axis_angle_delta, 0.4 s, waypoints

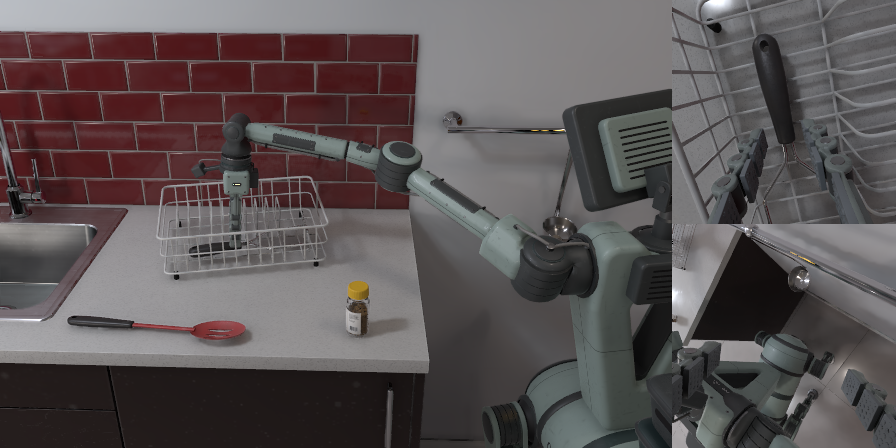R 346 -269 358, 14 52 -84, 17 -85 -50, 116. L 453 754 70, 0 9 -100, 100 2 0, 38. Camera -880 730 765, 88 -13 -45, -15 -99 0

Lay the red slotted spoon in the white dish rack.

right position: 0.0 0.0 0.0
left position: -2.5 0.6 7.4; rotation: 0.53 -0.14 -0.83 1.7; gripper: 4.9
